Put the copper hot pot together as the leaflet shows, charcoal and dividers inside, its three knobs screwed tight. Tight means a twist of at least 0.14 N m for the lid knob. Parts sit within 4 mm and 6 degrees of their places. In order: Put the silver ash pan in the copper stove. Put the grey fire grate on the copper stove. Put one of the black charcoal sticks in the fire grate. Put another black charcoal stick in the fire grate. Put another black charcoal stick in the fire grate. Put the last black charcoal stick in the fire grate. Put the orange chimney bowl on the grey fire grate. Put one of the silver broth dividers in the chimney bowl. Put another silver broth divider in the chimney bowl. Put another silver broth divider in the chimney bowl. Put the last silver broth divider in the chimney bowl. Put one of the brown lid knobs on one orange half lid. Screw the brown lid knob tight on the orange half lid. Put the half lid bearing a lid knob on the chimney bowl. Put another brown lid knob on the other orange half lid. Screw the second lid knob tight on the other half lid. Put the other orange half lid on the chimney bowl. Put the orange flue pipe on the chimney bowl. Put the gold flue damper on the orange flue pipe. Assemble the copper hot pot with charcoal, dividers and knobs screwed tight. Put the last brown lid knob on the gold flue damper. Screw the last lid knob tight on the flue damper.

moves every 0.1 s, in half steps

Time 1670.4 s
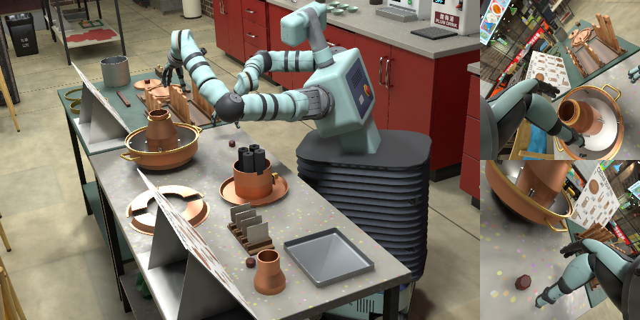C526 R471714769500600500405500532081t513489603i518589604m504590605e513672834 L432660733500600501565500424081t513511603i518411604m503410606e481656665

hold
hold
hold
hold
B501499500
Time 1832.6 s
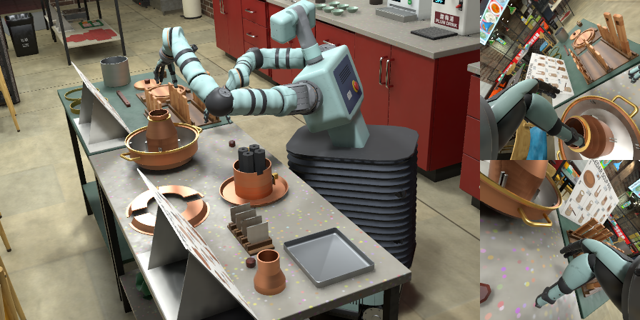C526 R463714782500600500405500532081t513489603i518589604m504590605e505672847 L423661747501600500565500424081t513511603i518411604m503410606e473656678

hold
hold
hold
hold
hold
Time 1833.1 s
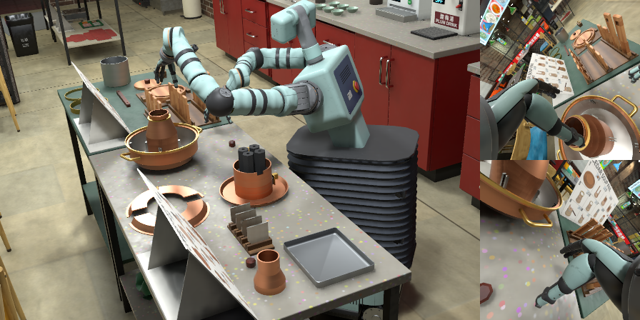C526 R463714782500600500405500532081t513489603i518589604m504590605e505672847 L424660747501600500565500424081t513511603i518411604m503410606e473656678

hold
hold
hold
hold
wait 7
B496504500
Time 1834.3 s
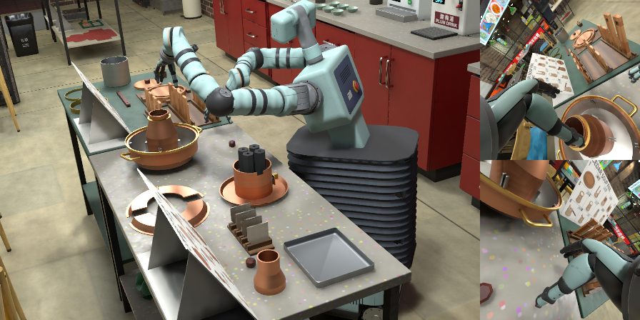C526 R463714782500600500405500532081t513489603i518589604m504590605e505672847 L424660746501600501565500424081t513511603i518411604m503410606e473656678

B487512500
B478520499
B475523499
B480518500
B491508500
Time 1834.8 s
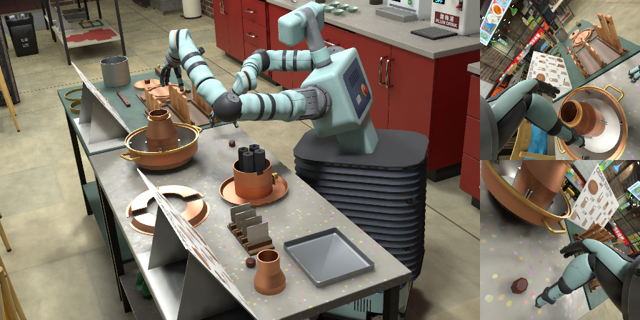C526 R469713769500600500405500532081t513489603i518589604m504590605e511672834 L430660734500600501565501424081t513511603i518411604m503410606e479656666

hold
hold
hold
hold
hold
